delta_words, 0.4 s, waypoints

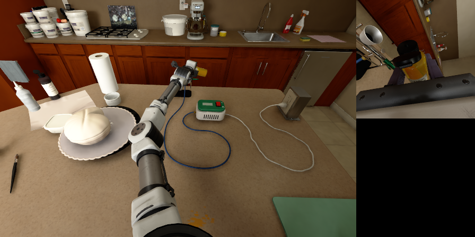R 92 391 867, 33 28 90, 24 -95 20, 43. Base. Head 0 42. Camera 1478, 0 67 74, 100 0 0

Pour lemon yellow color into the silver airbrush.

R right 7 down 8 away 19 tipright 16 close 1 B500500500
